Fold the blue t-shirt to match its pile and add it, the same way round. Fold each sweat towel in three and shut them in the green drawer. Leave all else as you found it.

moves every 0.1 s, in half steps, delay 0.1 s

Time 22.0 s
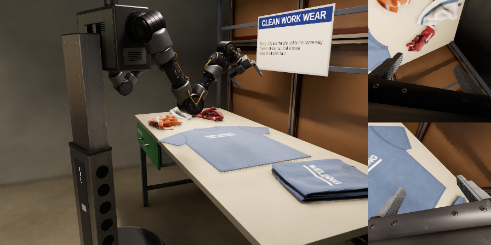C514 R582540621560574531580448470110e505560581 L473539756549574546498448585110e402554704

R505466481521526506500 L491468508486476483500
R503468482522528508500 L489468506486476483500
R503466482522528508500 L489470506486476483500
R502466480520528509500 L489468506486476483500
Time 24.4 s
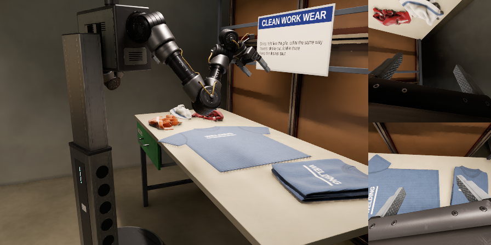C514 R584528586567571521550478416110e521550544 L443519766543563565431477569110e379547720

R497506471497502500500 L460500515503492497500
R500516443496502498500 L439494514507488496500
R500522422495504497500 L420490517512484495500
R498522416493504498500 L409488521513482497500
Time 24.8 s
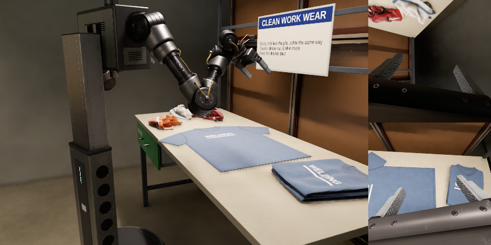C514 R583529581568571519549476416110e517552540 L434519769541560569427477564110e371547720

R496520417493504498500 L404490525513480497500
R496520420493504498500 L405494529512480495500
R497522422493504498500 L408494527512482495500
R499524418493504498500 L408492524510482497500
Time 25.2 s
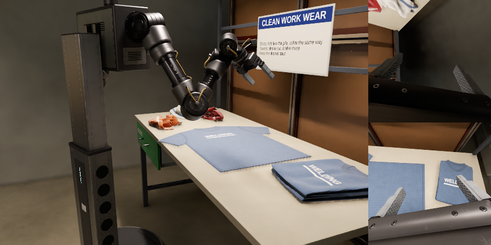C514 R582534561570570514546471416110e509555536 L412516775532552580417474550110e356548716

R501524416493504498500 L410490523512480498500
R500522415493504498500 L408490524513480497500
R498520416493504498500e483508498 L405492527512480495500
R498522419493504498500e486508501 L405494527512480495500
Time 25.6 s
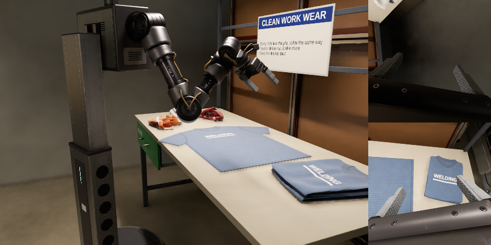C514 R582538544571569510544467417110e503558536 L393514779522544587411473536110e346549710

R499522420493504498500 L405494527512480495500
R501522419493504498500 L407494525512480495500e510512487
R501524416493504498500 L405492524512480495500e540516495
R498522416493504498500 L404490525512480498500e593524506
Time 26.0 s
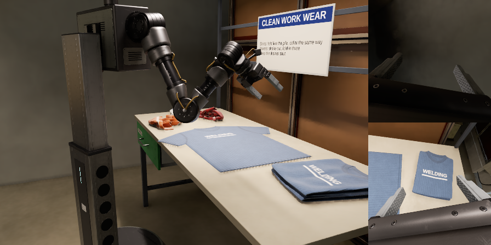C514 R582543527573568506542462417110e502559537 L374513784512535593406473522110e346552706

R498522419493504498500e520500530 L405494527510480497500e642518520
R499522420494504499500e528496537 L407494525510480497500e666490544
R500524422494504499500 L410496526510480497500e670452567
R501522419493506498500 L410496526510480497500e662408592
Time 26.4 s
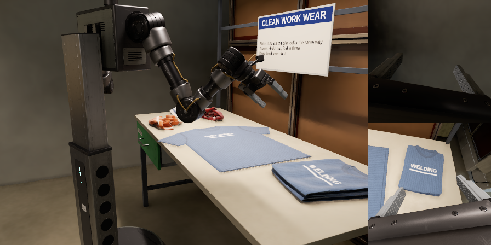C514 R581547510574567501539458418110e506559543 L354510789500527596404475507110e372554711

R498518429493504498500e537484516 L423498520509482495500e626392590
R498510460e523490512 L459500510
Re507498505 L488502505
hold
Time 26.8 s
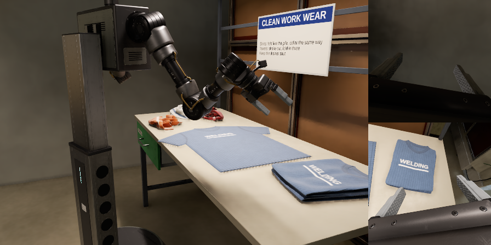C514 R582551499575566498538455419110e513556547 L341510792491522597403477497110e396537726

hold
R500500500
hold
L503498500
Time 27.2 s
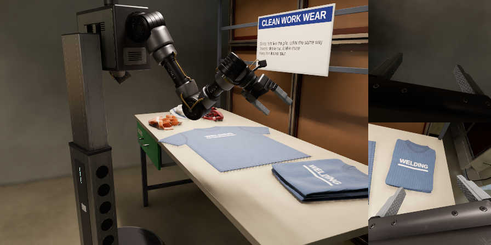C514 R581550499575566498537455419110e512556546 L341510792491522597403477497110e396537726

hold
hold
L502512499496504514500e520494499
L505524496493510526500e528496493
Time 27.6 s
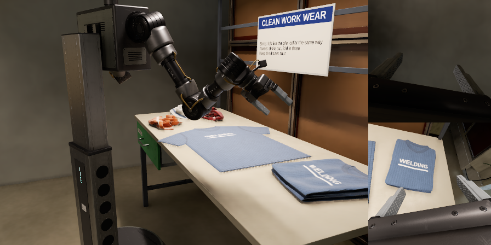C514 R581550499575566498537455419110e512556546 L341510792491522597403477496110e396537726

L509530495490514532500e524504488
L509530495490514532500e516510484
L508532494490514532500e506516482
L506532495489516530500e495522481
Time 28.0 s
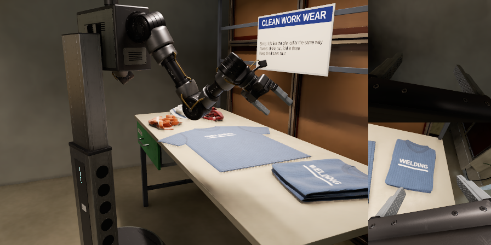C514 R581551499575566498537455419110e512556546 L343516791495528596411455508110e401538724

L505532493489516530500e489524481
L505530493491516530500e490522482
L508530494491518530500e490520482
L509530495491518530500e490520482
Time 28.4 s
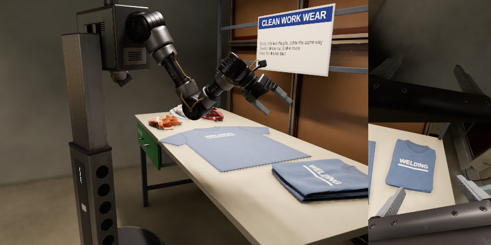C514 R581551499575566498537455419110e512556547 L344523790499534594425437522110e399543720

L508530494491518530500e492518484
L506532495491518530500
L506530495491520530500
L506530495493520529500
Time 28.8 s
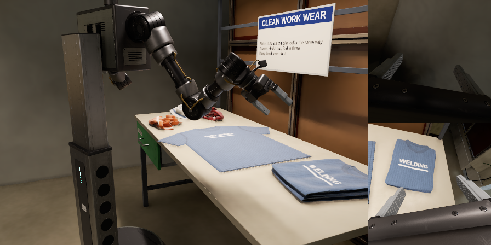C514 R581550499575566498537455419110e512556546 L346529789503540591445424535110e398546717

L506530492493520529500
L506530492493520529500
L508532494493520529500
L506530495493522529500
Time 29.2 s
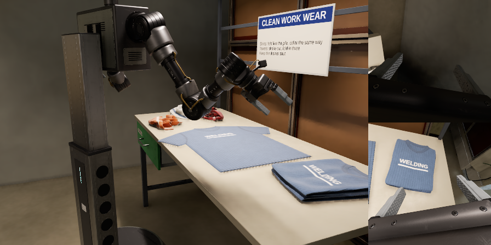C514 R581550499575566498537455419110e512556546 L347535787507545589465418545110e396549713

L506530495493522529500
L505530493496522529500
L508530494496524529500
L508530494495524528500
